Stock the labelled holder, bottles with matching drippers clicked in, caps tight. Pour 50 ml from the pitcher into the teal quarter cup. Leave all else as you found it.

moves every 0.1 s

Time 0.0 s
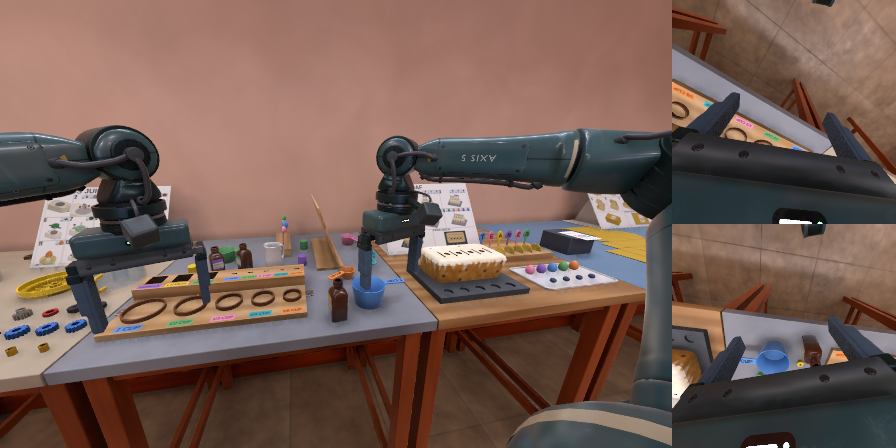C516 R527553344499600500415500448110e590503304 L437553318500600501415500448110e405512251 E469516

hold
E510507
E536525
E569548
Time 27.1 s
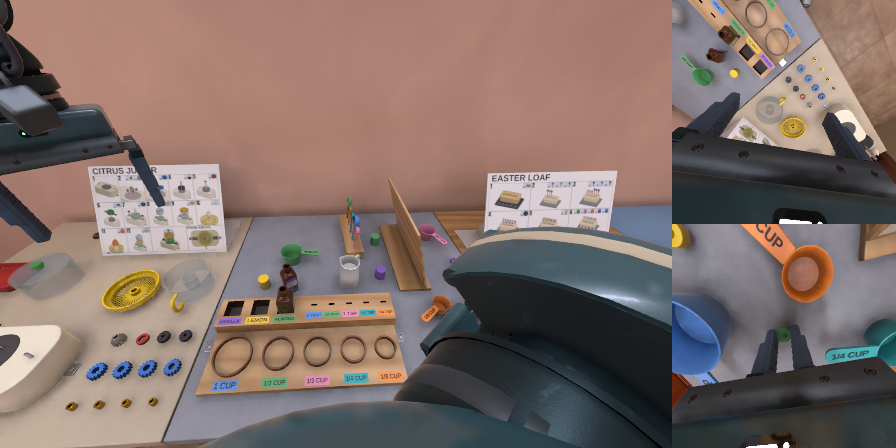C538 R587637328500600500495500600018e619540273 L425544309499600500423500436110e402503238 E460538

R497474500e500494489
R491461501e500493487
R480451501e500492490
R468447501e500494499
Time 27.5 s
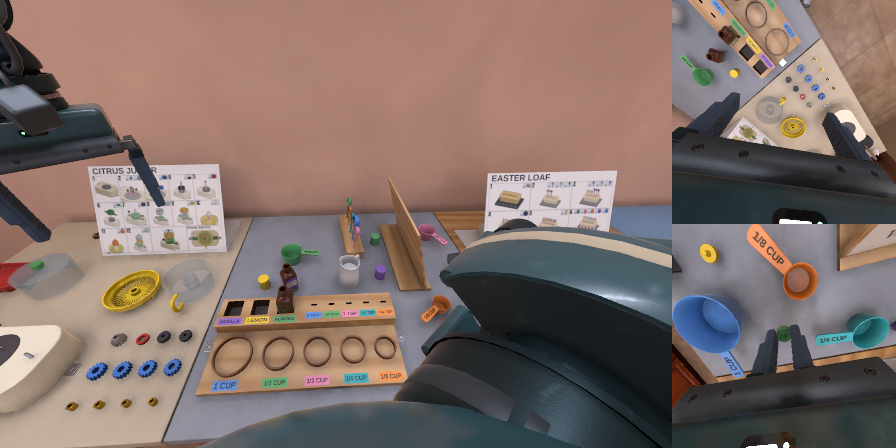C538 R583621328500600501495499600018e619537268 L425544310499600501423500436110e402503239 E460538

R458448501e499496513
R450453502e498501528
R444460502e495505543
R440465503e491507555
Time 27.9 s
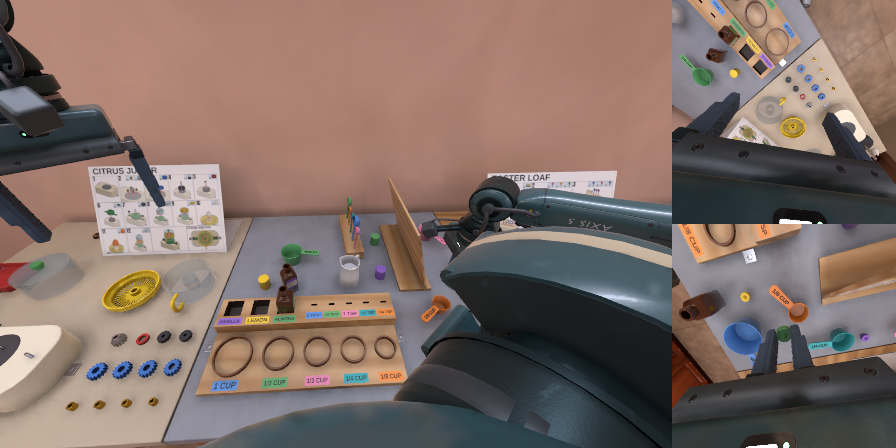C538 R563601329500600500495500600018e619537278 L425544310499600500423500436110e402503239 E460538

R436471503e483507567
R433477502e473507575
R431482502
R431487503
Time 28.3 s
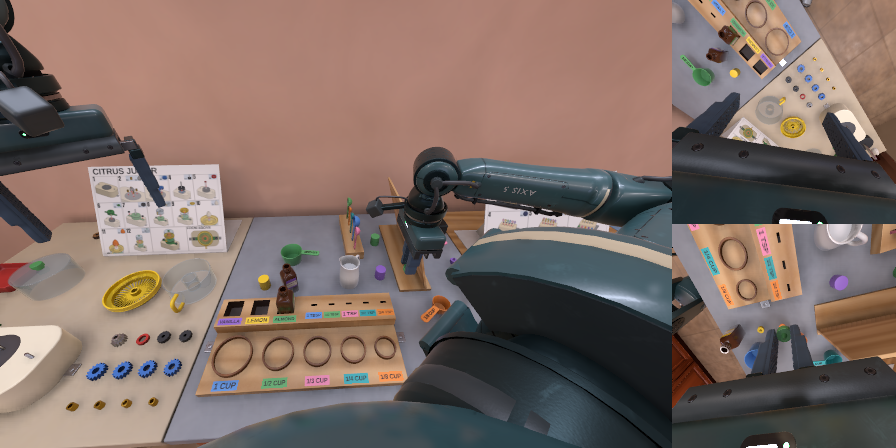C538 R535590330500600500495500600018e607540309 L425544310499600501423500436110e402503238 E460538

R431492502
R430497502
R430503502
R430508503500500501500
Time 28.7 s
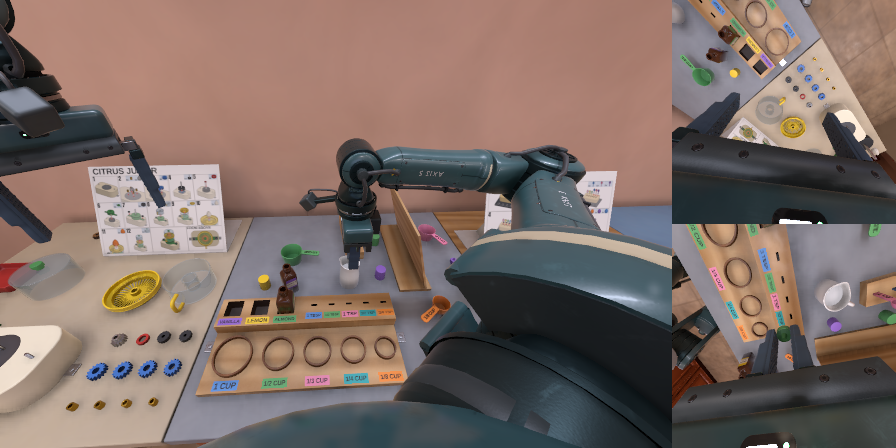C538 R506588331501600500495500600018e580542335 L425544310499600501423500436110e402503238 E460538

R433514502
R436519502e436508519
R445524502500500501500e447507512 Le500501500
R457527502
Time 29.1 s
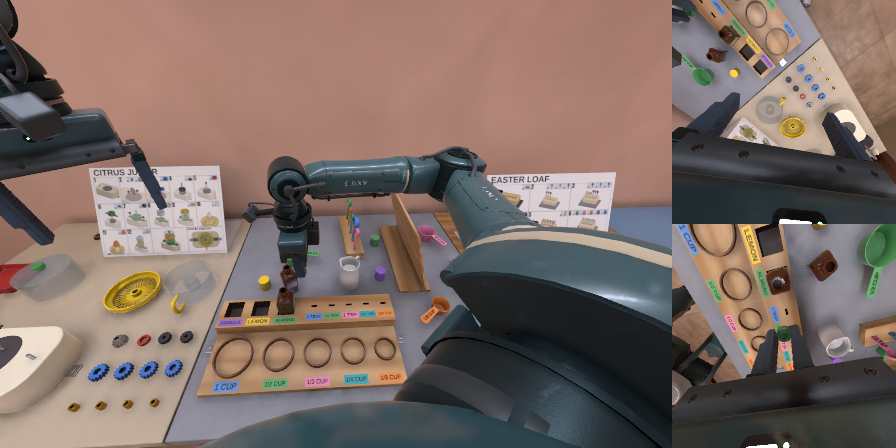C538 R479596331501600500495500600018e553546344 L425545310499600501423500436110e402503238 E460538

R472525502
R486519502
R495513501
hold
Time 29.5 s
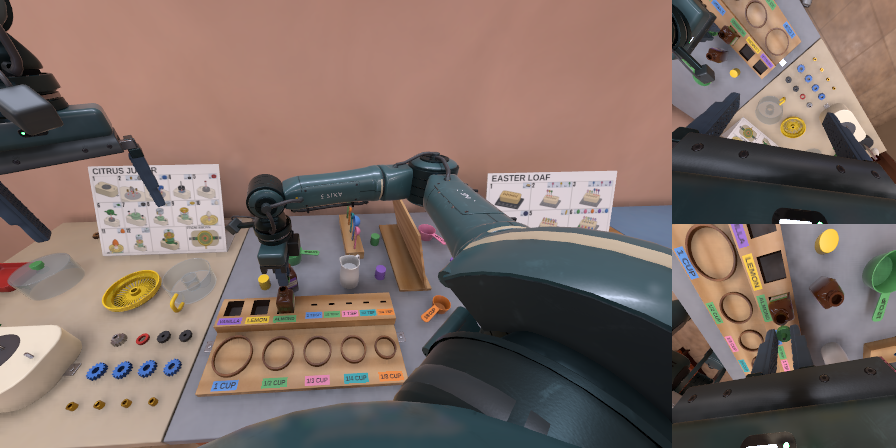C538 R471604332500600500495500600018e545548345 L425544310499600501423500436110e402503238 E460538

R500502500
hold
hold
R500501500
R498503500
